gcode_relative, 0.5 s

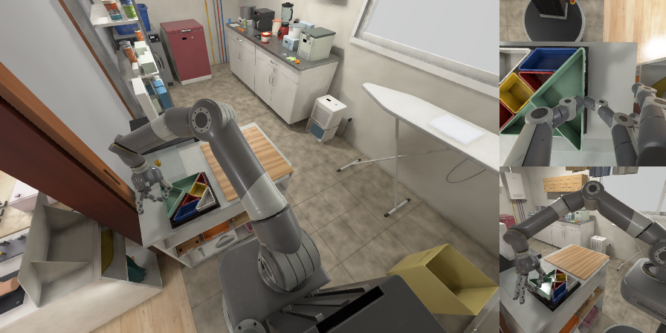R 525 352 95, -24 -5 -97, -6 100 -3, 0, tips 0 -11 175, 30 95 176, 0 9 177, -30 102 174. Base. Camera 10 127 814, 57 -24 -78, -39 -92 0

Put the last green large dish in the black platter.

G91 G1 X-0.9 Y0.0 Z-11.4 A-1.7 B-0.3 C0.5 S0.0
